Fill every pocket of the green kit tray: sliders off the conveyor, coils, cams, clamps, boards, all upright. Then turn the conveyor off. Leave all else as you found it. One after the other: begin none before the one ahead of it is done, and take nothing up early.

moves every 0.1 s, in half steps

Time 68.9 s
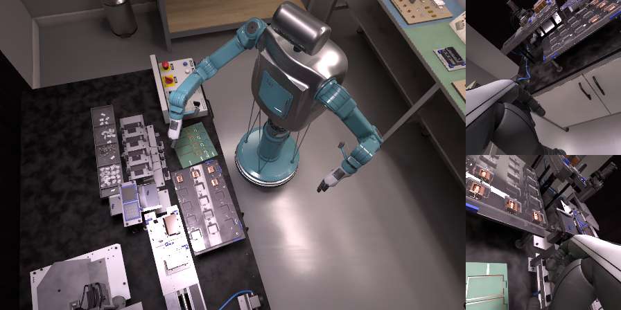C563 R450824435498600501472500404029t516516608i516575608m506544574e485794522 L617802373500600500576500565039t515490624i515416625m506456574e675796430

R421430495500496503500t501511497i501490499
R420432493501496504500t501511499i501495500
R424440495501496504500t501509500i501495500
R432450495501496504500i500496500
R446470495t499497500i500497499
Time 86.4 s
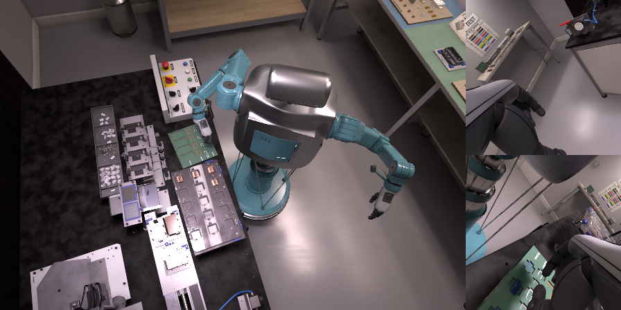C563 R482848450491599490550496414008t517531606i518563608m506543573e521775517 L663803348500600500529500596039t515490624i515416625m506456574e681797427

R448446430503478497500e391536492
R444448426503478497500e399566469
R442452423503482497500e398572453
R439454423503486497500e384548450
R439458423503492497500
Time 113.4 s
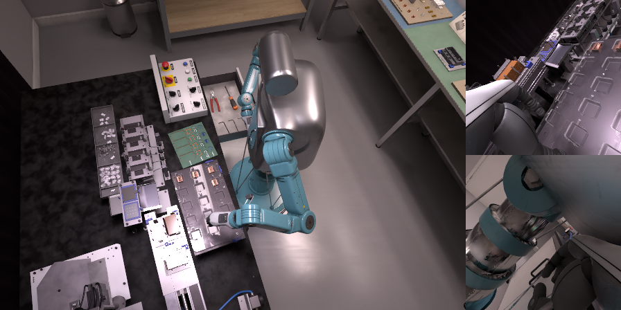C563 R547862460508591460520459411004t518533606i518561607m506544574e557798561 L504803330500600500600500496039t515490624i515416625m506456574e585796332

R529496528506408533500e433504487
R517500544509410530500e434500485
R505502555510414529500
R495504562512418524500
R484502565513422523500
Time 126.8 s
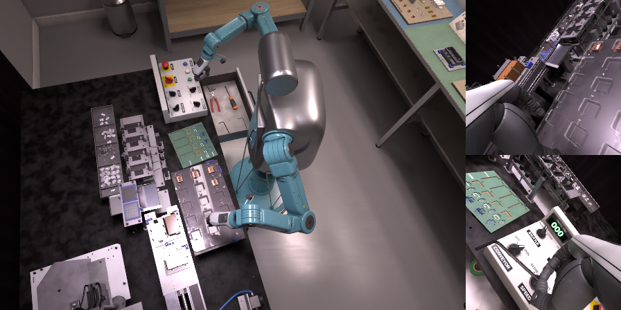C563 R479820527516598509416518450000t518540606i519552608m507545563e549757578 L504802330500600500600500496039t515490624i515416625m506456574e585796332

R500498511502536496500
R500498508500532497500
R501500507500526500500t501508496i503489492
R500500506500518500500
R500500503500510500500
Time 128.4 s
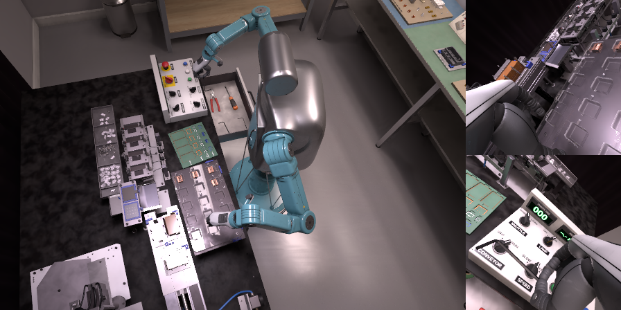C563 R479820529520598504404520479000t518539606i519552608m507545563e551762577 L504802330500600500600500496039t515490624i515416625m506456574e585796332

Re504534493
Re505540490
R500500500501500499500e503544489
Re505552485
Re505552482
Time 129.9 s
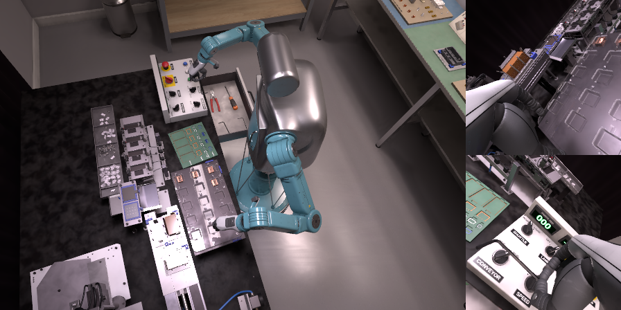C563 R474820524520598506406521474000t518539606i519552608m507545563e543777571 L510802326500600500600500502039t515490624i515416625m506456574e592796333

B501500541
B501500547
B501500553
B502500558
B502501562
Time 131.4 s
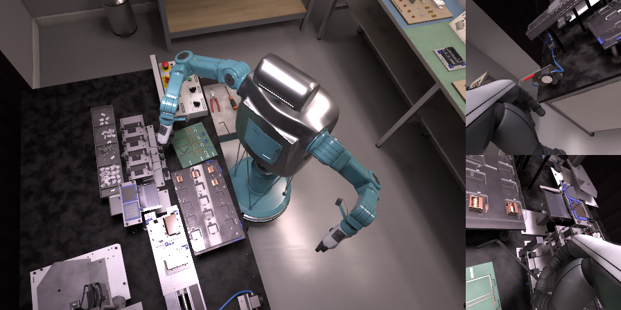C563 R444820425510598519454521414000t518539606i519552608m507545563e459777509 L612803313499600500568500573039t515490624i515416625m506456574e663796377

B502500580
Rt500508497i503489491 B502500578
B502500576
B502500573
B502500569
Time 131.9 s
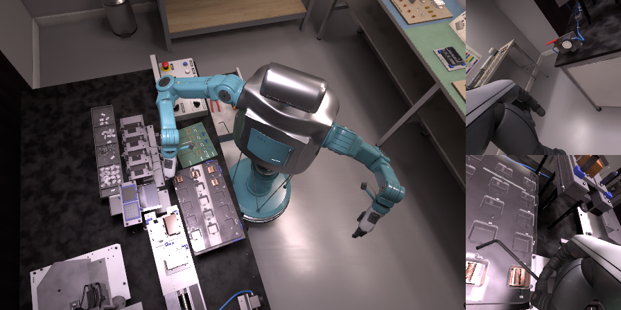C563 R453820390504598521479521405000t518540606i519552608m507545563e443777471 L644802328500600500546500589039t515490624i515416625m506456574e677796405

B502501565
B502501561
R501500501499500499500 B501500556
B501500551
B501500546
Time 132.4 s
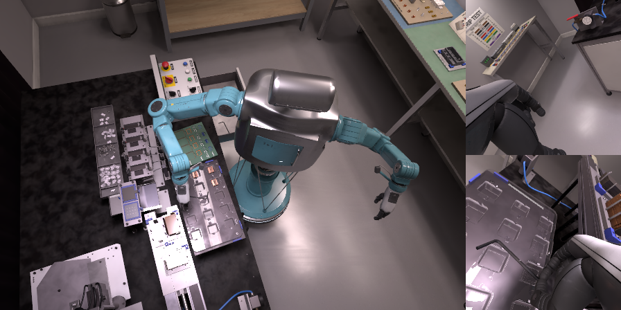C563 R468820363500598521502521402000t518539606i519552608m507545563e440776440 L669803347500600500524500597039t515490624i515416625m506456574e682796429

R500498497 B501500540
B501500533
B501500526
B500500520
B500500514
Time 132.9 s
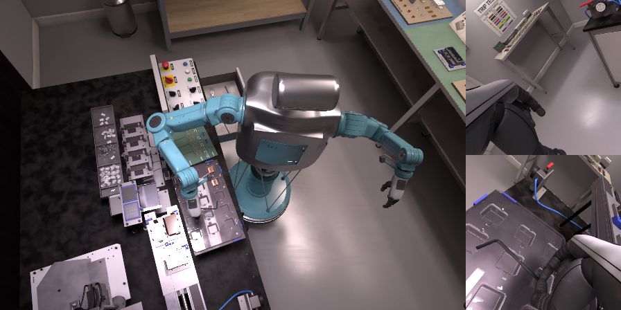C563 R479819349497598521515521403000t518539606i519552608m507545563e441777424 L680802360500600500510500599039t515490624i515416625m506456574e683796442

B500500507
hold
hold
hold
hold
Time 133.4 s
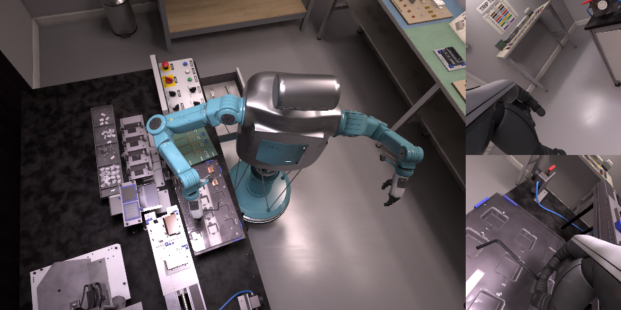C563 R481819347497598520517521404000t518539606i519552608m507545563e441776422 L682802362500600500509500600039t515490624i515416625m506456574e683796444

R500482500499504501500
R497460500497510503500
R491436503494518503500
R487420504493522504500
R473408506494526505500
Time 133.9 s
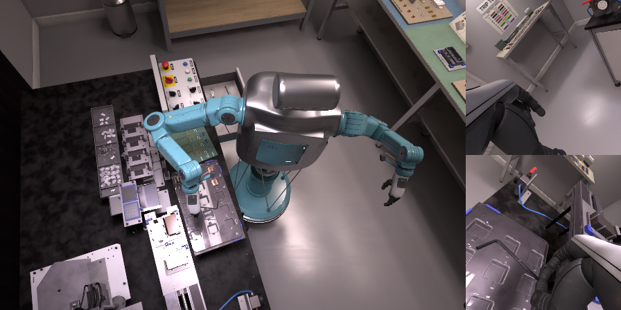C563 R479807347496598517505517402000t518539606i519552608m507545563e439771422 L682802362500600500509500600039t515490624i515416625m506456574e683796444

R460404507494528505500
R444412511493528507500
R430422513493528507500e486440535
R417436514494528508500e496486528
R410452516494528508500
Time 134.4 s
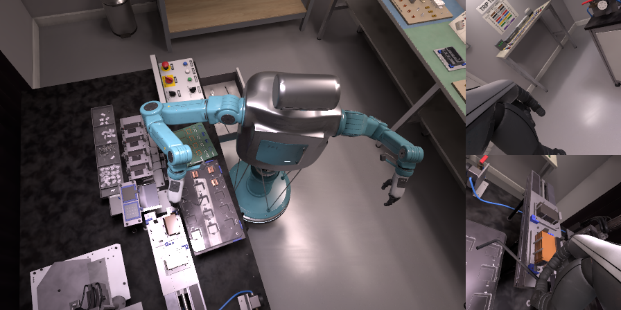C563 R463785350494599511479510403000t518539606i519552608m507545563e436760427 L682802363500600500509500600039t515490624i515416625m506456574e683796444

R403468517494530508500
R398478519495530510500
R393488521498530510500
R392500519498530510500
R393510518498530513500
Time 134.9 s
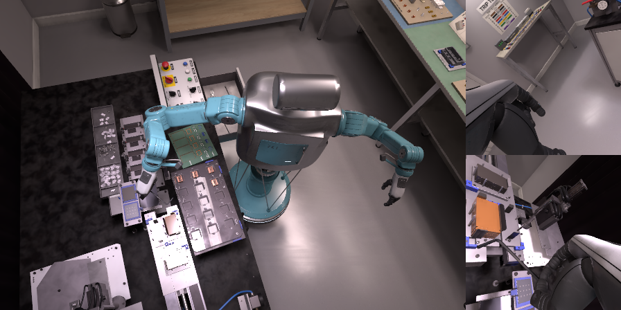C563 R433779355490599509450503413000t518539606i519552608m507545563e438771430 L682803362500600500509500600039t515490624i515416625m506456574e683796444

R393516518498530513500
R395522516498530513500
R396530518498530513500
R399536518498524513500
R400542517498516513500
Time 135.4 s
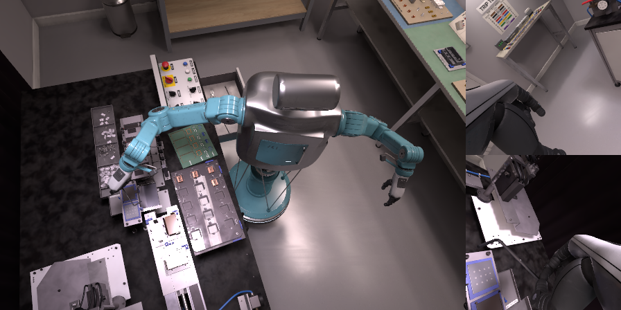C563 R408785359483598510431496427000t518539606i519552608m507545563e440776434 L682803362500600500509500600039t515490624i515416625m506456574e683796444

R402548515501508513500
R405554515501502513500
R410562516498500513500
R417570514498500513500
R432576512500500511500
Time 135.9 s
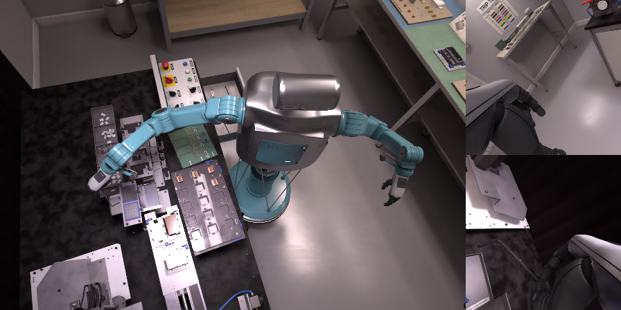C563 R381801364473596510429488431000t518539606i519552608m507545563e443781436 L682802363500600500509500600039t515490624i515416625m506456574e683796444

R449578507500500511500t499507497i503488490
R470570503
R490556501500498506500
R500532500
hold
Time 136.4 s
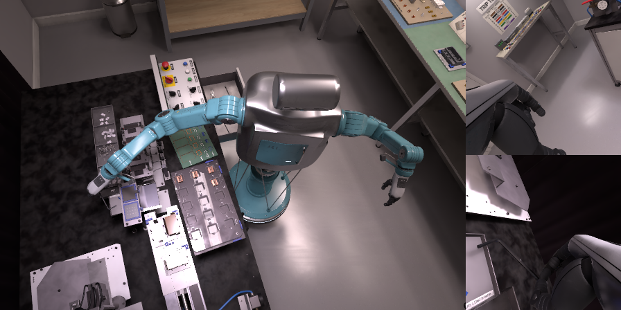C563 R375814365469595510430484430000t518539606i519552608m507545563e446787436 L682802362500600500509500600039t515490624i515416625m506456574e683796444

R500502500
hold
R501502499
R507512493499498501500
R515524486498496504500
R513532488498496504500
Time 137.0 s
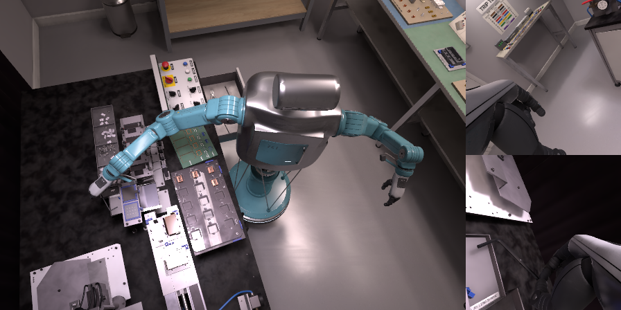C563 R377817363467594509431483430000t518539606i519552608m507545563e447789437 L682802362500600500509500600039t515490624i515416625m506456574e683796444

R509532492
R504526496
R501518499
R500510500
R501506501
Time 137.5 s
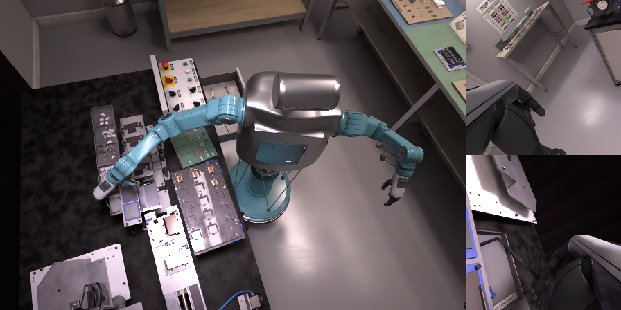C563 R378823362466594508432482429000t518539606i519552608m507545563e449791436 L682802362500600500509500600039t515490624i515416625m506456574e683796444

R500504500
hold
hold
hold
R504502504502492496500
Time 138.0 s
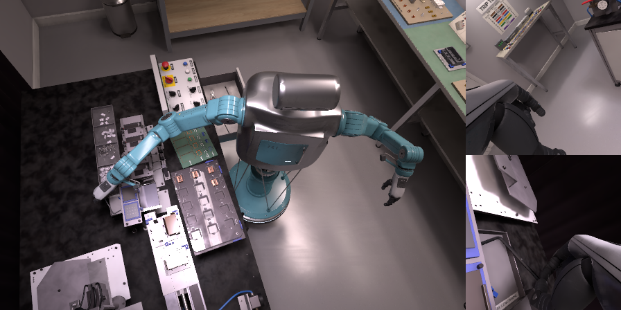C563 R378823362466594508432482429000t518539606i519552608m507545563e449791436 L682803362500600500509500600039t515490624i515416625m506456574e683796444

R510506507502484490500
R514508509498488489500
R515508508493494490500
R515508505493496493500
R515508505493496496500
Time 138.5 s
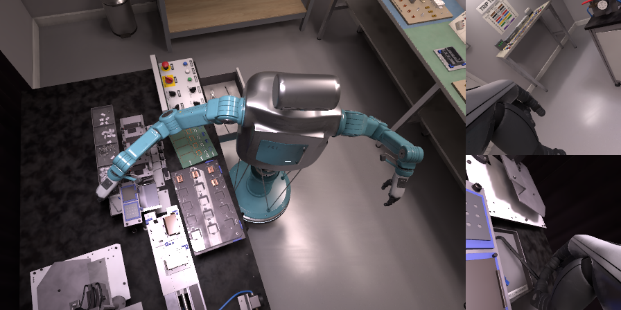C563 R382825364474596502437485424000t518539606i519552608m507545563e450791440 L682803362500600500509500600039t515490624i515416625m506456574e683796444

R517508503493494496500
R514506503495492494500
R510504499495488494500
R506504497496484496500
R504504496497480497500
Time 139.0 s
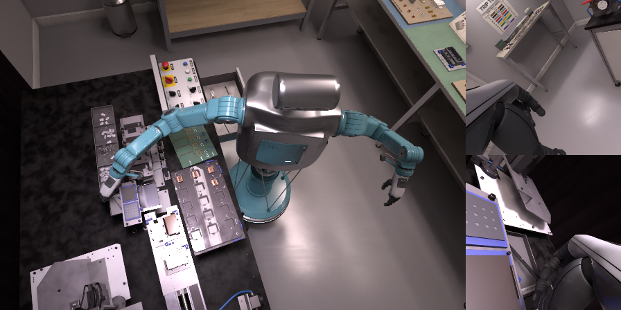C563 R385827364478597495444483419000t518539606i519552608m507545563e451792443 L682803362500600500509500600039t515490624i515416625m506456574e683796444

R504504493497478497500
R503504492496478496500
R503504492496478496500
R502502490497476497500
R503502489499476499500
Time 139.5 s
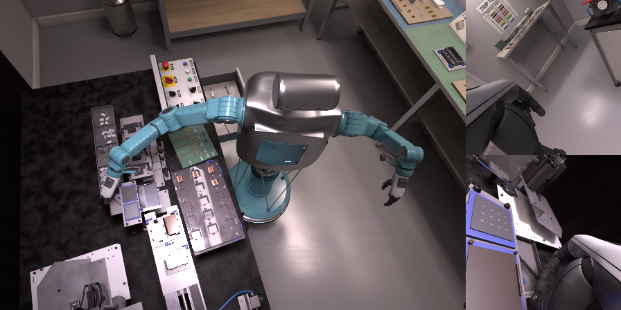C563 R386827361483598488459482410000t518539606i519552608m507545563e449789443 L682802362500600500509500600039t515490624i515416625m506456574e683796444

R505502487499476499500
R507502488499476499500
R507502488500476497500
R506504486500474497500
R508504485499472496500
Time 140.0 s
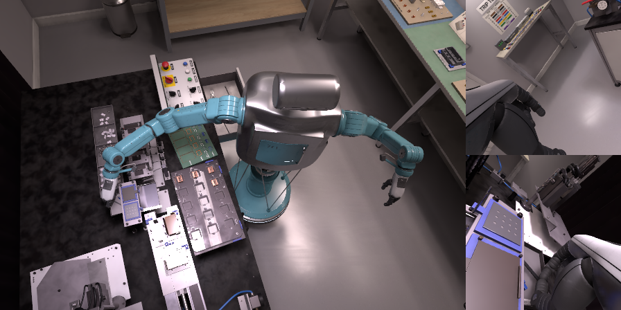C563 R388828358488598484483482403000t518539606i519552608m507545563e446787438 L682802363500600500509500600039t515490624i515416625m506456574e683796444

R506504486499472499500
R502502484499470499500
R502502482500468500500
R499500479500466500500
R496498481500468500500
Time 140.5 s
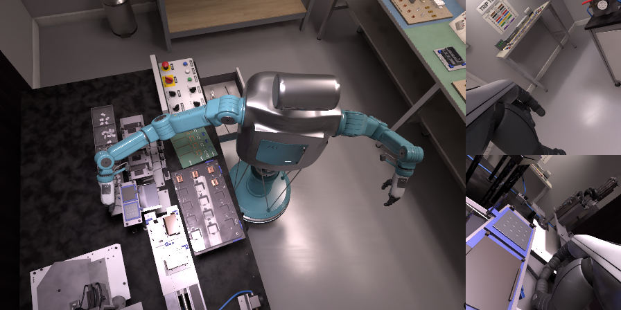C563 R389829353494598481511482402000t518539606i519552608m507545563e443782426 L682802362500600500509500600039t515490624i515416625m506456574e683796444

R493498490500480500500
R490498501501492501500
R487496509501502507500
R484492512500508511500
R483494514500510508500
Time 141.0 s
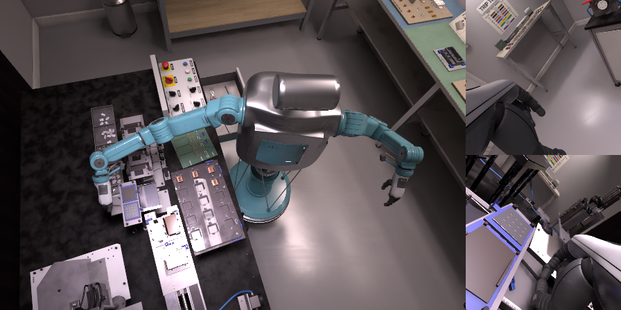C563 R387828353493598481519482403000t518539606i519552608m507545563e442779422 L682803362500600500509500600039t515490624i515416625m506456574e683796444

R481496512500508506500
R481496506501502504500
R482496501501496504500
R482494498501494507500
R482494498500494508500
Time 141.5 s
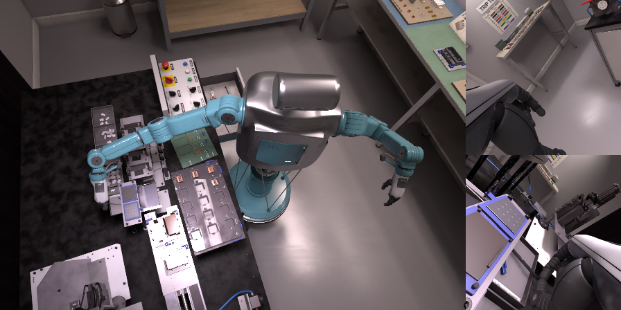C563 R381826354487597481517483403000t518539606i519552608m507545563e441777420 L682802362500600500509500600039t515490624i515416625m506456574e683796444

R482494495500494511500
R485492490500492511500
R486490488501492513500
R485488490500494514500
R485488492498498516500
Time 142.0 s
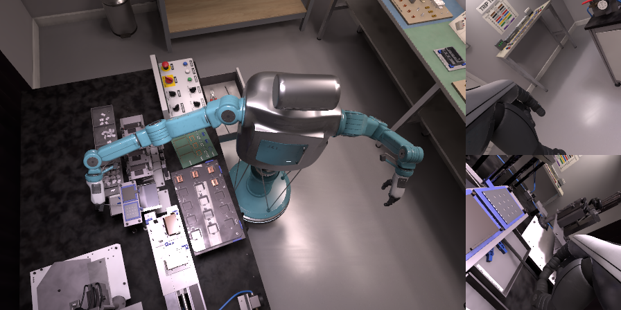C563 R376824352477595480526486404000t518539606i519552608m507545563e441773415 L682803362500600500509500600039t515490624i515416625m506456574e683796444

R486490494499500517500
R486488494501502518500
R486486494499502520500
R489486494498502521500
R490488495499502520500
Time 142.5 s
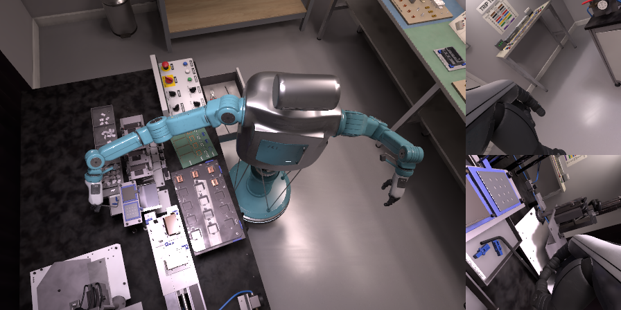C563 R373820351463591480527489404000t518539606i519552608m507545563e441776421 L682803362500600500509500600039t515490624i515416625m506456574e683796444

R496492498498500513500
R500494500
R503492500e497494511
R503486500
R501476501
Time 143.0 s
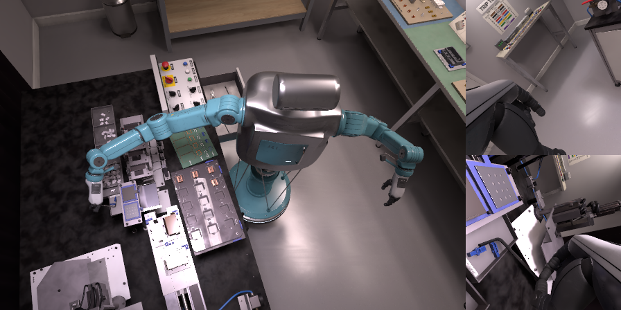C563 R372817350456587479527491404000t518539606i519552608m507545563e440776425 L682802362500600500509500600039t515490624i515416625m506456574e683796444

R501466504500502500500
R502462511503516500500
R505462517501528499500
R505474511500520500500
R503490503499508501500
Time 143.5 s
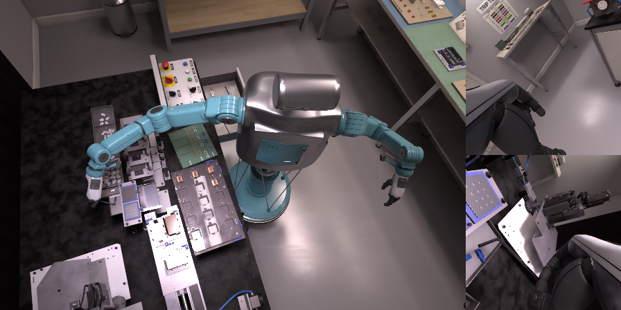C563 R373809353454588485515491402000t518539606i519552608m507545563e440774432 L682802363500600500509500600039t515490624i515416625m506456574e683796444

R499500499
hold
hold
R506484503501496499500
R514468509503492497500
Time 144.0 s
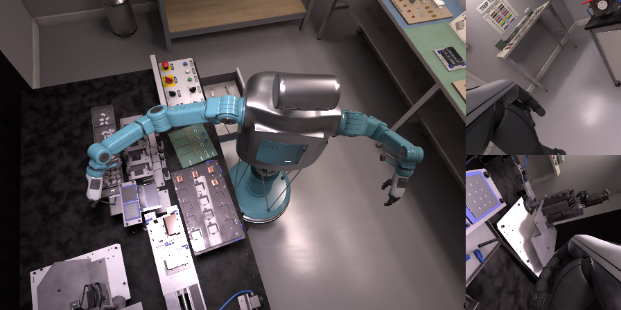C563 R373807353454588486514491401000t518539606i519552608m507545563e439774433 L682803362500600500509500600039t515490624i515416625m506456574e683796444

R535460525503486494500
R557460543506478492500
R573458555509474492500
R582458558510472490500
R587462555510472490500
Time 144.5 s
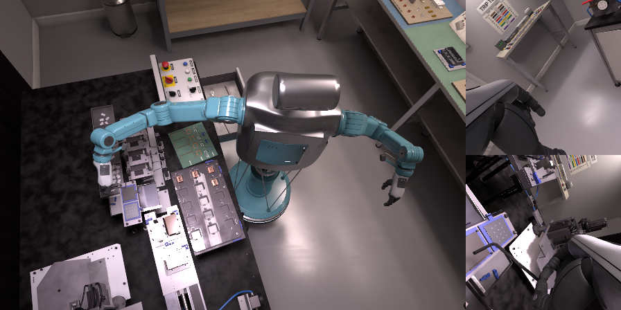C563 R389796364462591482533495406000t518539606i519552608m507545563e442777442 L682802363500600500509500600039t515490624i515416625m506456574e683796444

R592464551510474490500
R595466545512478492500
R599466539513480491500
R602470527513482491500e506502519
R606472519513486491500e504498516
